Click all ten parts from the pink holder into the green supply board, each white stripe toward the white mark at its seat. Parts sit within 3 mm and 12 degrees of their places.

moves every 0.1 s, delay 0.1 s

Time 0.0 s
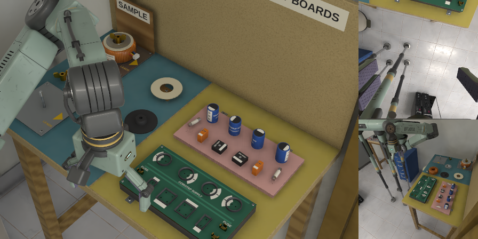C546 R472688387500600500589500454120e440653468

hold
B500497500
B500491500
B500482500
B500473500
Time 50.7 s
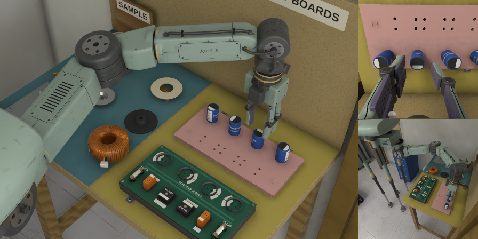C546 R549730470500600500423500564043e459681470

R500502500
R500508500
R501514499
R501518499500499500500
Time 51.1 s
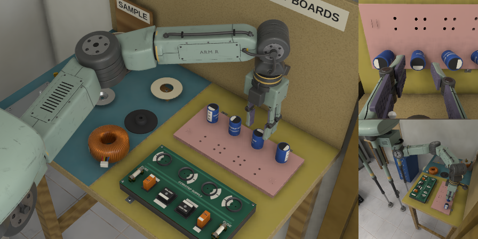C546 R549733470500600500423500564043e459683470

R501518500500499500460
R500513500500500500460e499503501
R500506500500500500460
R500501500500500500462
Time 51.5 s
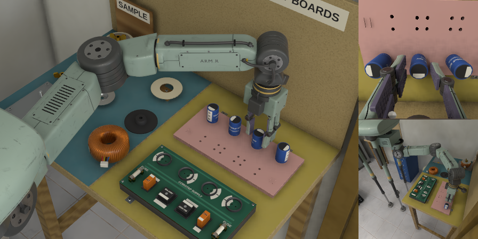C546 R549739470500600500422500563031e459685470

R500500500
hold
hold
hold
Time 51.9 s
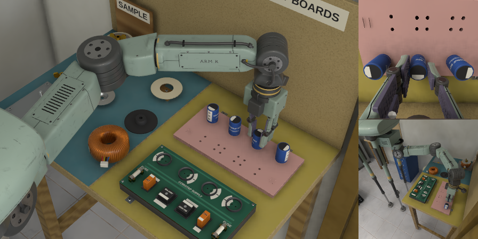C546 R549739470500600500422500563028e459685470

hold
R500492500
R497484499500498500500
R480479494500485500500
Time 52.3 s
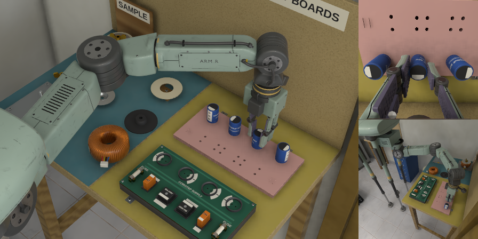C546 R549735470500600500422500562028e459683470

R461480490500470500500e462486514
R451484488500462500500e453485515
R447489486500459501500e450487513
R447493486499458501500e450489510
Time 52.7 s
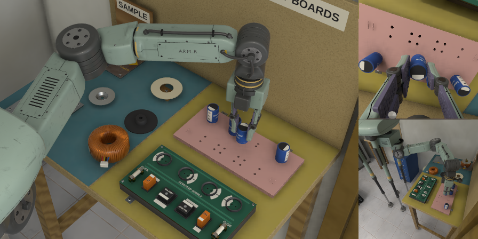C546 R530729465501600501402501518028e441678476

R446496486499458501500e450489507
R445498486499458501500e450487503
R446501485499458501500e449488500
R449503486499459500500e452490497
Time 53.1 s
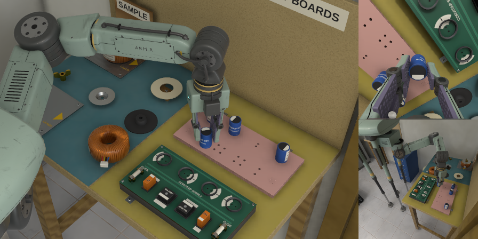C546 R508728459501600501409501458028e419673477

R453506488499463500500e455491495
R464508491499472501500
R477509494499482501500
R489507497499491501500
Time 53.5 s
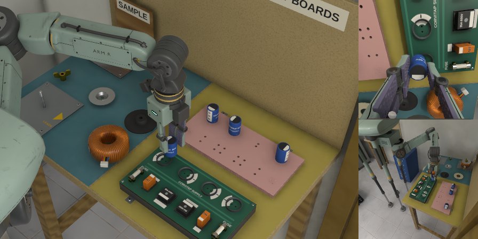C546 R492731455500600501434500425028e404670476

hold
R500500500500499500500
hold
hold
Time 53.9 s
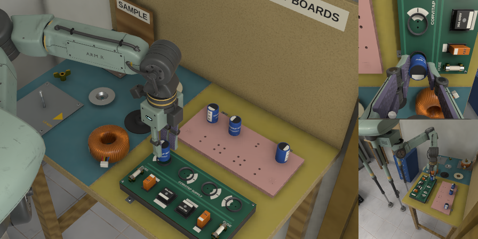C546 R491732454500600500437500423028e404671476

R500503500
R500505500
R500506500
R500506500
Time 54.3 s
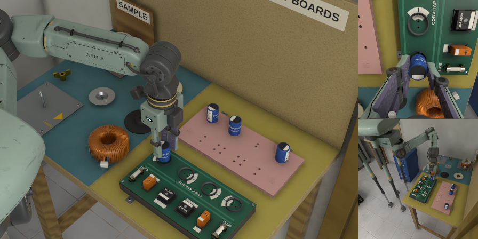C546 R491733455500600500437500423028e404672476

R500508500
R500510500
R500513500
R500516500
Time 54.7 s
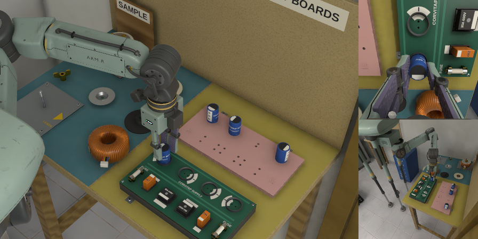C546 R491735454500600500437500423028e404673476

R500517500e500504501
R500516500
R500509500
R500502500
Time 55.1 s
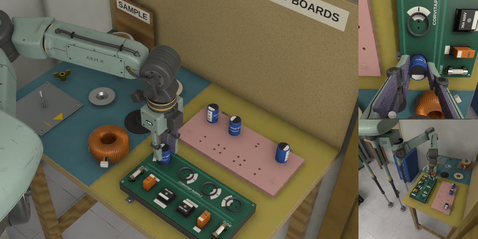C546 R491735454500600501437501423028e404672476

R500500500
R500498500
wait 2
R500500500500500500500
hold
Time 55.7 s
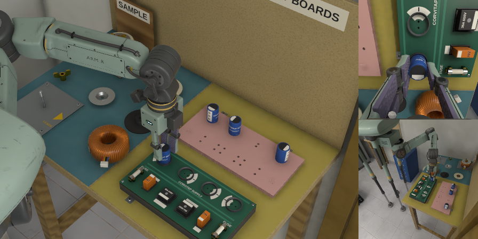C546 R491735454500600501437501423028e403672476

hold
hold
R500500500500500500515
hold
hold
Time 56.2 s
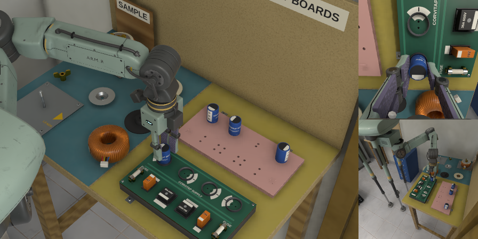C546 R491735454500600501437501423035e403672476

hold
hold
hold
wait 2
R500490500
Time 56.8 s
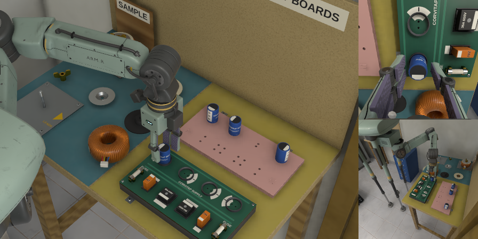C546 R491735454500600501437501423043e403672476

R502480503
R512477515
R524480528e519495501
R531488538e526497502
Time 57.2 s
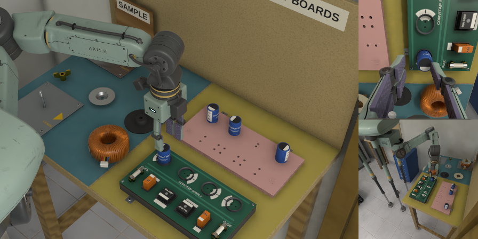C546 R496726461500600500437501423043e407670476

R534494542e531502503
R536499544500500500500e534505503
R536503544e535506502
R535506544e536508501
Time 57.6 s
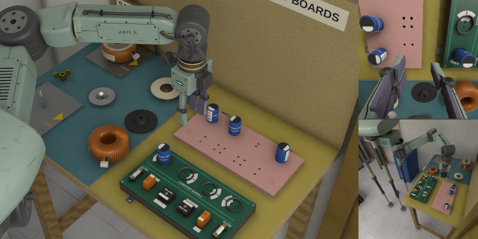C546 R511725479500600499437499423043e421671477

R532510539e533510500
R525513530e527511500
R515514518e515508500
R506509509
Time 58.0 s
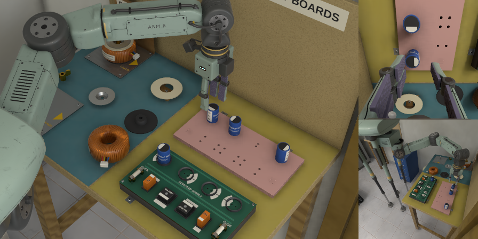C546 R522730492500600499437499423043e433675477

R502503503
R500501500501501500500
hold
hold
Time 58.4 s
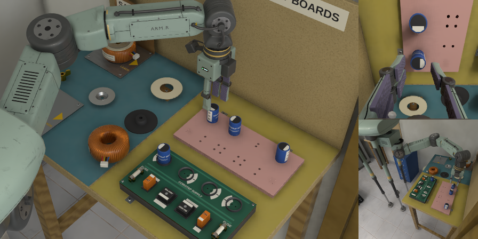C546 R522730492500600500436500423043e433676477

R501507500
R501514500
R500519500
R500519500500500499460
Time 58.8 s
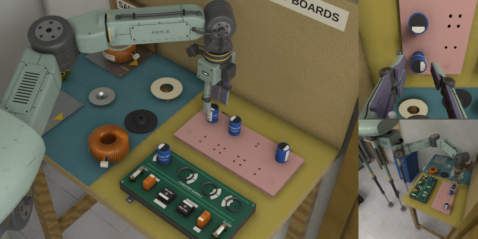C546 R522736492500600500436500423043e433678478

R500513500500500499460
R500506500500500500460
R500501500500500500464
hold
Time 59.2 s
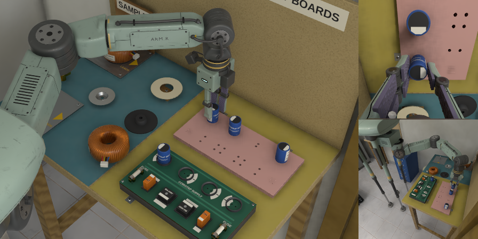C546 R522739493500600500436501423029e433680478

hold
hold
hold
R500493500
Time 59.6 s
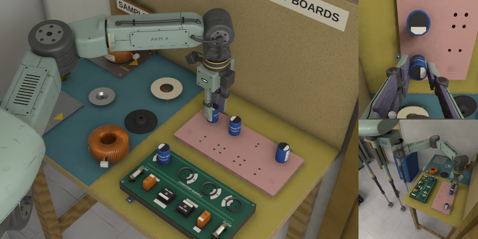C546 R522738493500600500436501423028e433680478

R499485497500497500500e500490498
R494481483500484500500e493485498
R488482468500470500500e486482498
R485486459499462500500e483480497
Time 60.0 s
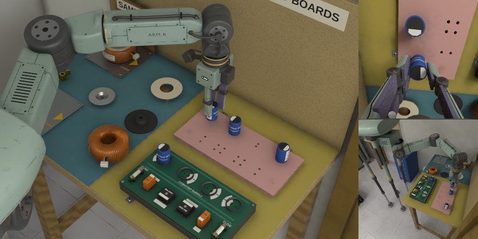C546 R519731483501600501461501408028e429675477

R484490456499460500500e484481496
R484494455499459501500e485482496
R483497455499458501500e488491498
R484498455499458500500e489497500
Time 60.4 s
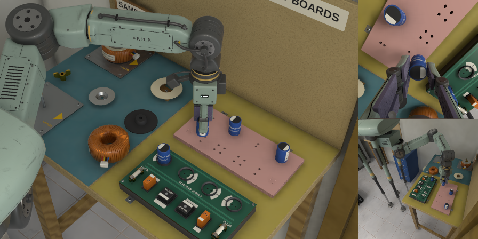C546 R513729467500600501514501401028e423668476

R484501457499459500500e491497499
R484502456499459500500e494502501
R486504461499464500500e497502501
R490506471499473500500
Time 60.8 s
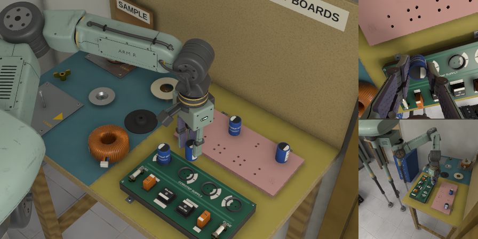C546 R507730449500600501565500424028e420667476

R493507481499482500500
R496505490499491500500
hold
hold
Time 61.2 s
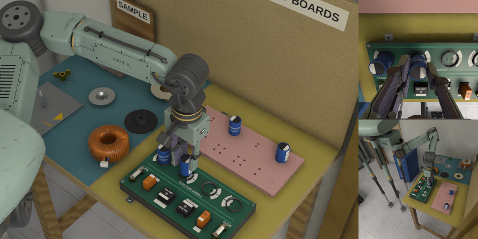C546 R505732444500600500577500436028e420667476

hold
R501503500
R501505501
R500506501
R500506500
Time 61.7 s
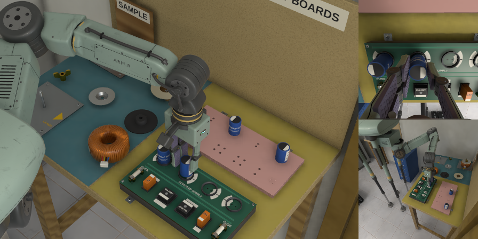C546 R505733444500600500577500436028e420668476

R500508500
R500510500
R500513500
R500516500
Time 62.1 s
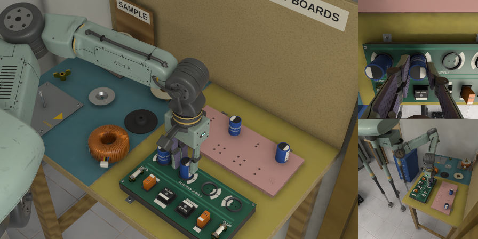C546 R505735444500600501577500436028e421668476

R500517500
R500516500
R500509500
R500502500
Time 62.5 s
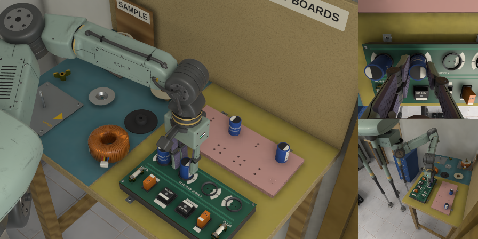C546 R505735444500600501577500436028e421669476

R500500500
R500499500e500495498
Re500497499
hold
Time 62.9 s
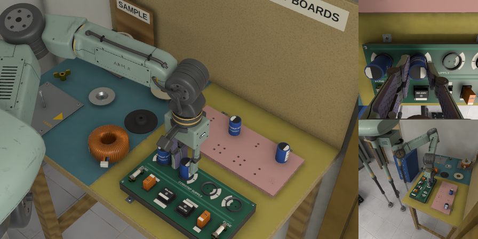C546 R505735444500600500577500436028e420668476

hold
hold
R500499500500500500515
hold
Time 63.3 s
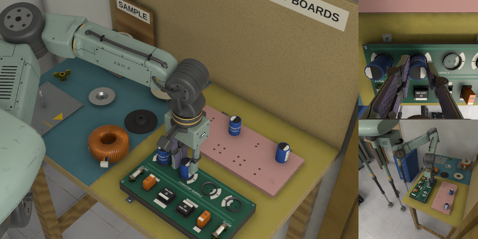C546 R505735444500600500577500436028e420668476

R500499500
hold
hold
hold
